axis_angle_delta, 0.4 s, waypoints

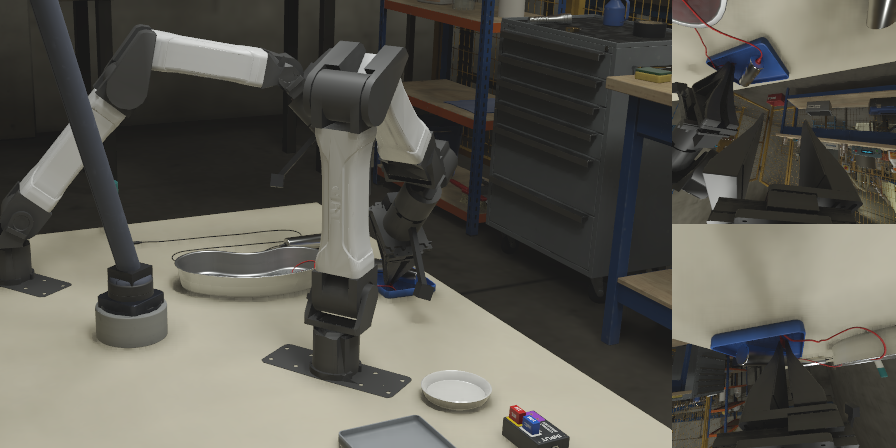R 360 -225 17, 36 52 -77, -82 58 1, 5. L 444 -122 118, 23 -67 -70, 95 32 1, 50. Camera -1064 -936 628, 83 47 -31, 50 -86 3

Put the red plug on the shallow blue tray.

right position: 0.0 0.1 0.0; rotation: 0.90 0.22 0.38 0.3; gripper: 2.0
